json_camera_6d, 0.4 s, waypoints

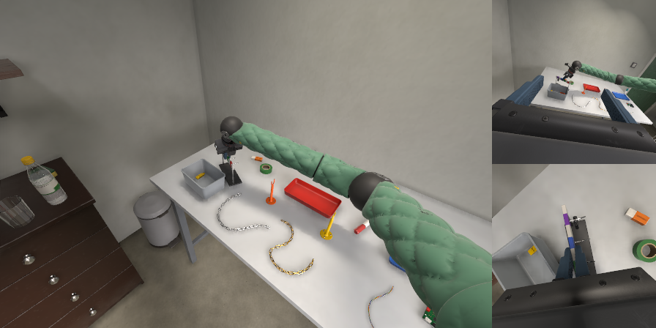R -87 -37 980, -16 47 87, 93 -23 30, 7. L -509 -16 420, 71 -37 59, 70 39 -60, 110. Camera 690, 0 -79 -62
{"right": {"position": [-0.087, -0.037, 0.980], "rotation": [-0.342, -0.853, 0.395, 0.925, -0.232, 0.300], "gripper": 0.007}, "left": {"position": [-0.509, -0.016, 0.420], "rotation": [0.009, -0.842, -0.540, 0.702, 0.390, -0.596], "gripper": 0.110}}

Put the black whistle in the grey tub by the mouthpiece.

{"right": {"position": [-0.087, -0.037, 0.980], "rotation": [-0.344, -0.852, 0.395, 0.924, -0.234, 0.301], "gripper": 0.024}, "left": {"position": [-0.509, -0.015, 0.420], "rotation": [0.010, -0.841, -0.541, 0.702, 0.391, -0.595], "gripper": 0.110}}
